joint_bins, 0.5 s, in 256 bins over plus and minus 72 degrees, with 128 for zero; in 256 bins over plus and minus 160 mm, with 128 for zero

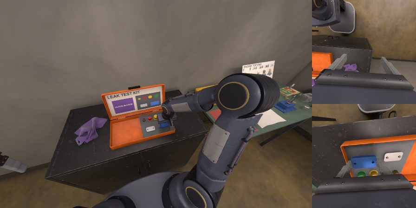R joints -22 20 -18 119 -27 34 25, 425 -193 60, 21 0 -98, 1 100 0, 73. L joints -22 -19 -33 98 -30 94 -14, 260 422 269, 0 0 -100, 0 100 0, 105. Torso joints 534. Base. Camera 50 -22 651, 68 -20 -70, -28 -96 0

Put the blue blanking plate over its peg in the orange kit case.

128 131 127 129 127 124 131 159 128 128 128 128 128 128 128 243 128 128 128 128
